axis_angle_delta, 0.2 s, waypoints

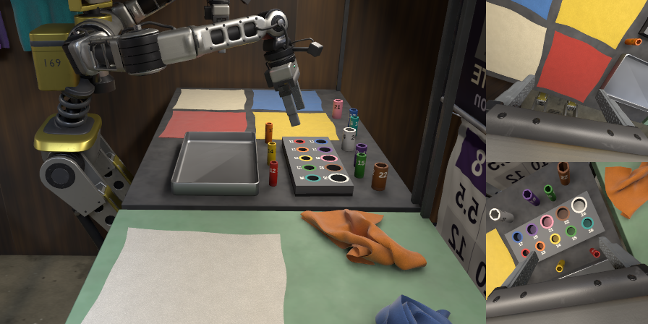R 545 -413 164, 32 -12 -94, -34 -94 0, 110. L 403 7 243, 0 0 -100, 0 -100 0, 110. Base. Camera 269 -1409 507, 13 90 -42, 99 -14 1

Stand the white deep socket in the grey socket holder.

right position: 0.0 0.0 0.0
left position: 0.0 0.0 0.0
base: 0.9 0.0 1.2
